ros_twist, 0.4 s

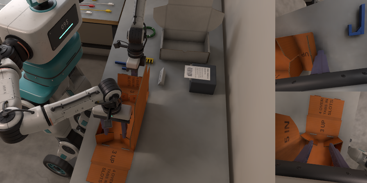R 469 -245 80, 1 0 -100, -98 -17 -1, 59. L 419 53 16, 3 -18 -98, -16 97 -18, 0. Base. Camera 761 -732 1040, -24 58 -78, 92 38 0

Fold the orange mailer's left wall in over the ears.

right_twist: {linear: {x: 0.000, y: 0.000, z: 0.000}, angular: {x: 0.00, y: 0.00, z: 0.00}}
right_gripper: {position: 0.060}
left_twist: {linear: {x: 0.007, y: -0.036, z: 0.061}, angular: {x: -0.50, y: -0.08, z: 0.03}}
left_gripper: {position: 0.000}
cmd_vel: {linear: {x: 0.000, y: 0.000}, angular: {z: 0.000}}
